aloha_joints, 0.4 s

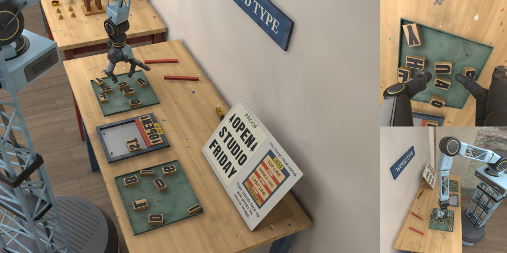R joints 16 67 15 112 92 -15 -78, 603 -28 937, 2 -1 -100, 91 -42 3, 55, tips 0 -40 176, 30 118 163, 0 38 178, -30 124 157. Torso joints 861. Base. Camera -603 -1003 2139, 64 31 -71, 49 -87 5
[0.282, 1.165, 0.264, 1.956, 1.605, -0.253, -1.356, 0.36, 0.000, -0.040, 0.176, 0.030, 0.118, 0.163, 0.000, 0.038, 0.178, -0.030, 0.124, 0.157, 0.861, 0.000, 0.000, 0.000]

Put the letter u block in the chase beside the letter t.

[0.275, 1.173, 0.256, 1.950, 1.575, -0.245, -1.324, 0.36, 0.000, -0.040, 0.176, 0.030, 0.124, 0.156, 0.000, 0.038, 0.178, -0.030, 0.125, 0.158, 0.861, 0.000, 0.000, 0.000]
